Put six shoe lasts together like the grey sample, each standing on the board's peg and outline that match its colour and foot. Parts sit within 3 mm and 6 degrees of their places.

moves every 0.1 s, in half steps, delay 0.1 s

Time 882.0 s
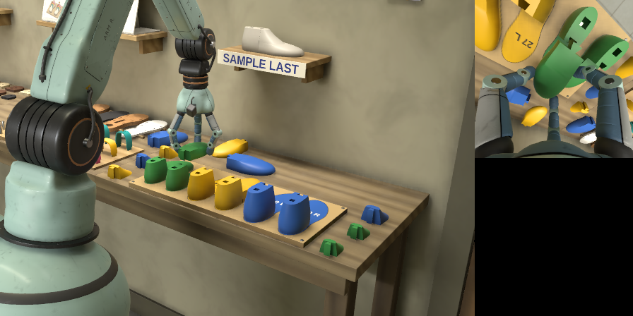C520 R478614578501600499415502553064t500459647i535520646m467519646e451495518

R490504505500492504500
R495506501i499494499m505492498
R503510495500500500500
R503508495498502499500
R501506498
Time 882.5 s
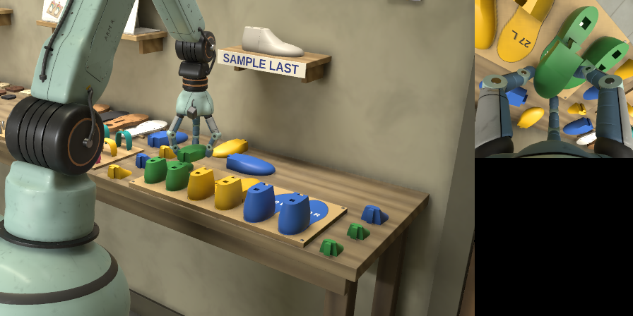C520 R477615578500600499414501551064t500459647i535520646m467519646e451495519

R500506500
R501506498
R501506498
R500506500
hold
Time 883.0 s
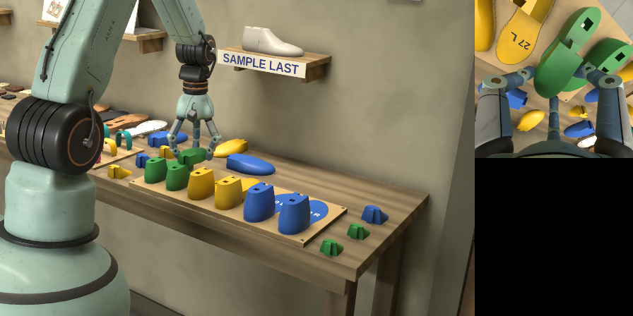C520 R478617578500600498414501551064t500459647i535520646m467519646e452496520

hold
R500500500
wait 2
R500506500
R500514500500502500500
R503524499
R503530499500504500500
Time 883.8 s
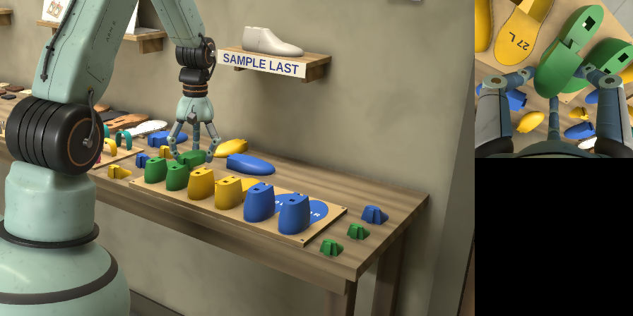C520 R478619578500600498414501551064t500459647i535520646m467519646e452497521

R500532500
R500530500500504500500
R501528498
R501522498
R501514498
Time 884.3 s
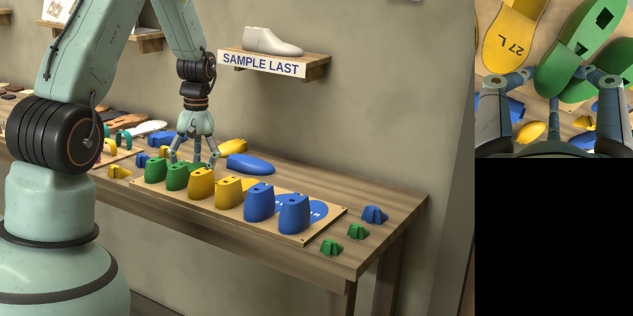C520 R478627578500600498416501554064t500459647i535520646m467519646e455501526

R500508500
R500504500500502500500
hold
hold
hold
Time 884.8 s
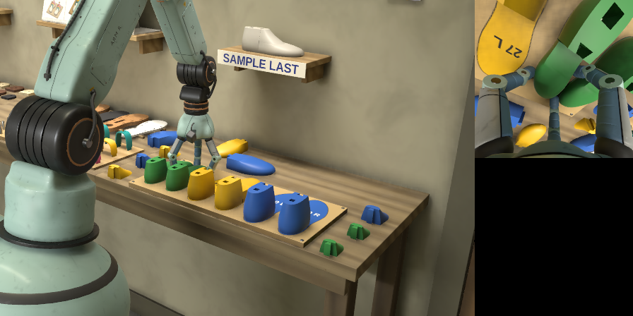C520 R478629578500600499416500555064t500459647i536520646m468520645e455501526

R498504499500498500500
hold
R498504499497498501500t500508499i499496500m503494500
Rt500503500i500499500m501498500
Rt500499500i501501500m499501500
Rt500497500i503502500m497502500
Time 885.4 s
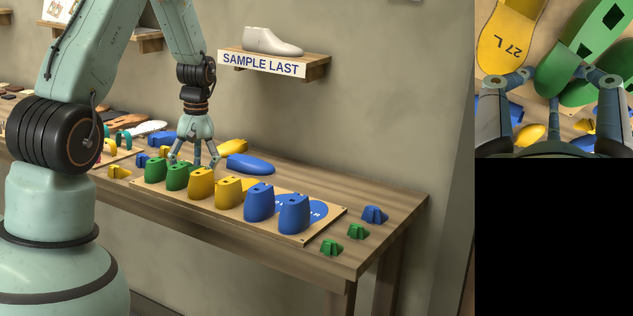C520 R478629578500600499416501554065t500458647i536520646m467519645e455501526

hold
hold
Rm498502501
Ri502500500m497502501
R500502500m497503501
R500494500t500498500
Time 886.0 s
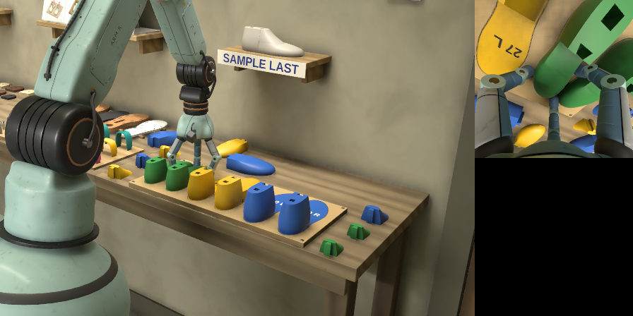C520 R478629578500600498416501554068t500456647i539521646m467519645e455502527

R500482500i499500500m496504501
R499462502t500499500m497502501
R501448503500498500500t500501500m498500501
R506452513504492498500t500501500i500501501
R514462527507482492500t500495500i505504501m494502500
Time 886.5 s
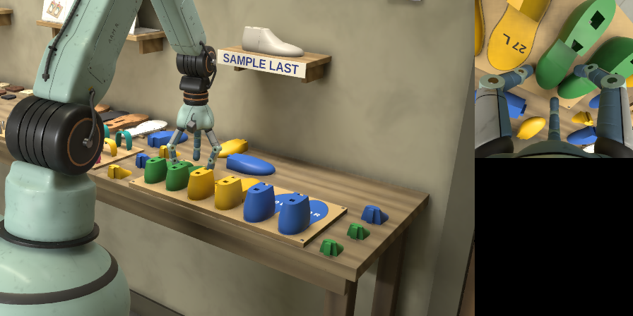C520 R478622578500600498415501553073t500455647i539521646m462523646e453498523

R522478546508468486500t500494500m494503500
R529494561510458483500
R531502570512452479500i502501500
R534504572512452477500
R534504572509452473500
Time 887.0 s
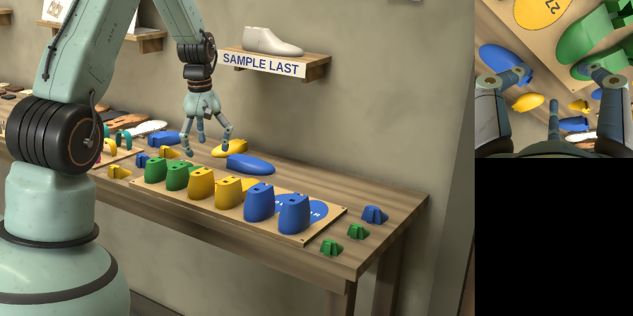C520 R485617591512599509404509525084t500449647i543525647m456525647e453499525

R534504572508452472500
R533504573508450472500
R534506572506452471500
R536506573503454467500
R534504572502456466500
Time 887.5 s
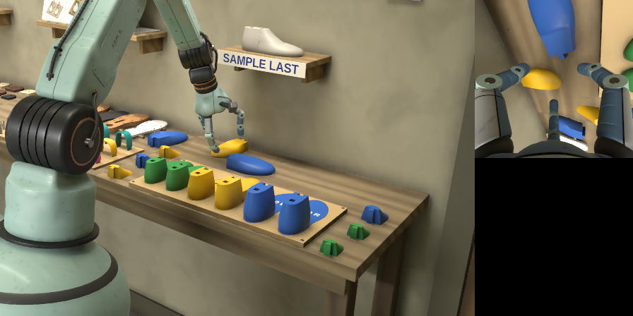C520 R495618612529593524408534481085t500449647i543525647m456525647e454506533

R532504571500458465500
R530504562501462468500
R523504547501472475500
R516502531499482483500
R509500517501490491500
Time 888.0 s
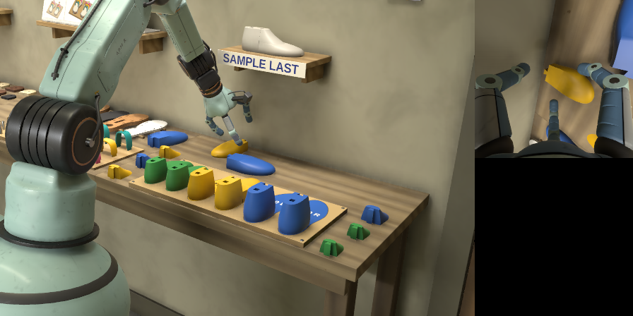C520 R503618629543582537433557451085t500449647i544525647m456525647e455514541

hold
hold
hold
R498510499
R495520497
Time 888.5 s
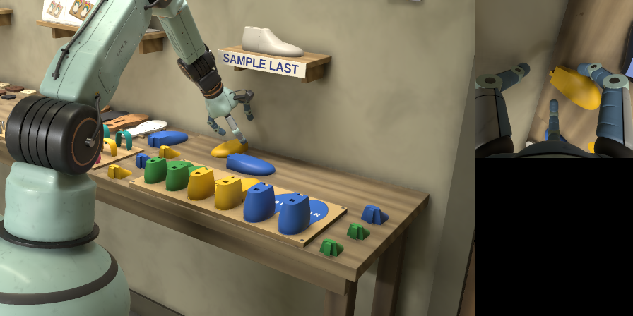C520 R504618631545580539438559449085t500449647i544525647m456525647e455515542

R494528499500498500500
R496532500
R498532499
R498530499
R500522500
